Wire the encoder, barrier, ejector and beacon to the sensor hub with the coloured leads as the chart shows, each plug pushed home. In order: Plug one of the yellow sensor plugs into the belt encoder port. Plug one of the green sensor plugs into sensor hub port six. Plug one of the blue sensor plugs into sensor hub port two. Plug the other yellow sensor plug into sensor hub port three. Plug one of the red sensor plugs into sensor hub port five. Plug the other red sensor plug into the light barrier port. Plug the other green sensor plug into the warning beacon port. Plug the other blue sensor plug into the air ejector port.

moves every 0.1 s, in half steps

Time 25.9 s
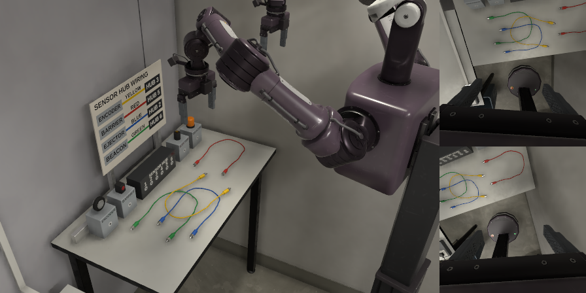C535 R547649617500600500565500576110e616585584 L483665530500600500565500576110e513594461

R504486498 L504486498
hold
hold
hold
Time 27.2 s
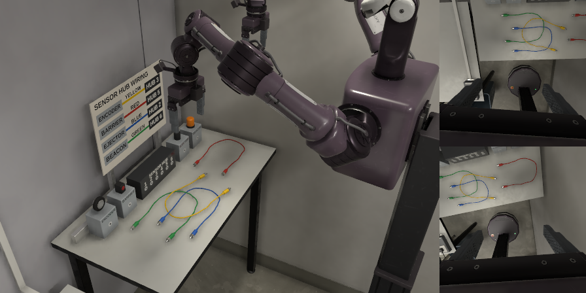C535 R529648611500600500555500583110e602583586 L476664517500600500555500583110e513591452

B515498559
B517498565
L504498498 B518499570
B519499575
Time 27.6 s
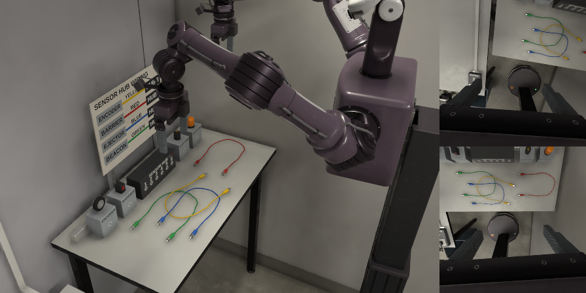C535 R498648593500600500535500594110e578583586 L467663490500600500535500594110e517591437

B520498578
B521498579
B521499579
R504500500 B521499580
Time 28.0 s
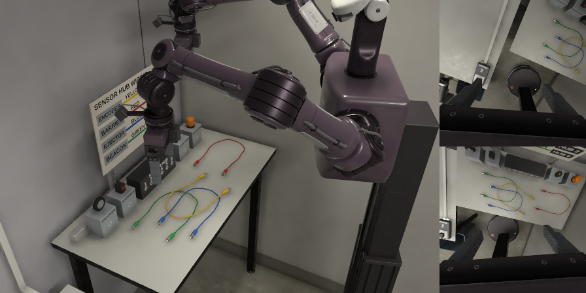C535 R472648570500600500515500599110e549583579 L464664463500600500515500599110e526591419

B520498579
B519498576
B519499571
B518499567
